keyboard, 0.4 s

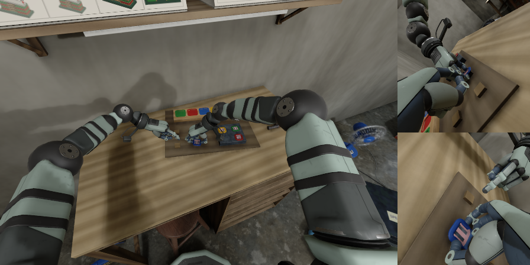R -9 575 451, 3 100 -1, -100 3 8, 18, tips 14 18 91, 14 59 91, 5 38 53, -8 36 48. L -135 544 449, 28 96 2, -96 28 -3, 0, tips 27 -65 79, 24 -93 102, 5 -34 54, -8 -32 49. Base. Head -8 48. Camera 589, 0 74 67, 100 0 0

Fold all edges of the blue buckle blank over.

R> z3 thumb 0 -5 1 index 0 5 0
